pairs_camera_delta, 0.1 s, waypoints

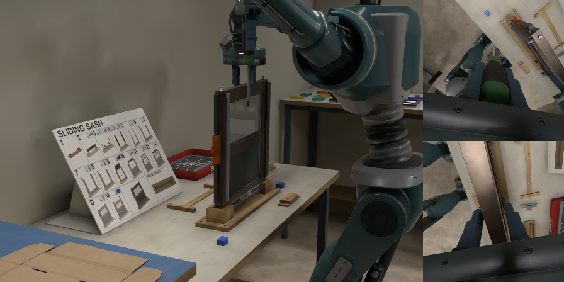R 92 -143 1641, 0 97 22, -89 -10 44, 34. L 90 -231 1400, 0 98 21, -15 -21 97, 29. Base. Camera 558, 0 -98 -21

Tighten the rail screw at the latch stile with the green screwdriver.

R: position x=+1 y=-36 z=-5 rotation rx=+0.1 ry=+0.0 rz=-0.1 grip=+22 | L: position x=+0 y=-28 z=-5 grip=-29 | base forward=+0 left=+0 turn_left=+0.0
